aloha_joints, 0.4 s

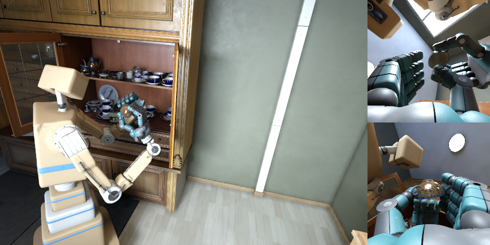R joints 25 4 110 -25 78 150, 369 -110 1146, -43 42 80, 69 -42 59, 62, tips 0 -44 180, 43 43 184, 14 43 184, -14 43 184, -43 43 184. L joints 46 6 100 132 -86 -77, 401 -39 1154, -57 -73 38, 28 -60 -75, 24, tips 0 25 180, 43 -25 184, 14 -25 184, -14 -25 184, -43 -25 184. Torso joints 345. Camera 13 -1235 1618, 50 76 -41, 85 -53 6
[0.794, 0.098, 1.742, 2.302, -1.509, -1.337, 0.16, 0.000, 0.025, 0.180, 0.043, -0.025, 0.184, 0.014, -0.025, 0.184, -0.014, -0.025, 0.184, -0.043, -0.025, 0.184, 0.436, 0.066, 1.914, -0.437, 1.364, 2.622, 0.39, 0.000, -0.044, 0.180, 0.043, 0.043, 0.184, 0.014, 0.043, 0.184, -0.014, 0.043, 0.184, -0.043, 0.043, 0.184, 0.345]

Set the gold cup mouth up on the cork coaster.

[0.790, 0.052, 1.839, 2.209, -1.455, -1.257, 0.13, 0.000, 0.023, 0.180, 0.043, -0.023, 0.183, 0.014, -0.023, 0.183, -0.014, -0.023, 0.183, -0.043, -0.023, 0.183, 0.434, 0.067, 1.915, -0.437, 1.364, 2.623, 0.30, 0.000, -0.037, 0.179, 0.043, 0.039, 0.183, 0.014, 0.039, 0.183, -0.014, 0.039, 0.183, -0.043, 0.039, 0.183, 0.345]
